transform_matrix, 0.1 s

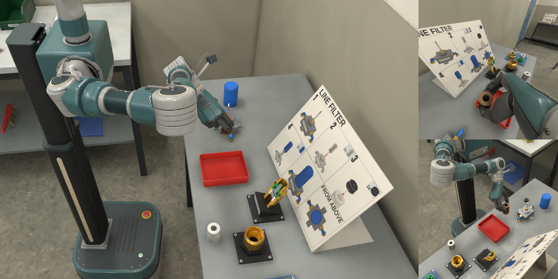R 487 -67 165, 47 22 -85, 42 -91 0, 29, tips 15 24 124, 23 67 125, 6 67 125, -10 43 56, -22 42 51. Base. Camera 425 -958 968, 1 71 -70, 100 0 1
matrix: 0.774 0.421 0.473 0.487 0.358 -0.907 0.221 -0.067 0.522 -0.001 -0.853 0.165; gripper: 0.029; thumb: 0.015 0.024 0.124; index: 0.023 0.067 0.125; middle: 0.006 0.067 0.125; ring: -0.010 0.043 0.056; little: -0.022 0.042 0.051
base: 0.000 0.000 0.000

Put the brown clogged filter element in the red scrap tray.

matrix: 0.797 0.358 0.487 0.483 0.306 -0.934 0.185 -0.110 0.521 0.002 -0.854 0.135; gripper: 0.014; thumb: 0.016 0.043 0.119; index: 0.022 0.058 0.122; middle: 0.006 0.058 0.122; little: -0.021 0.042 0.051
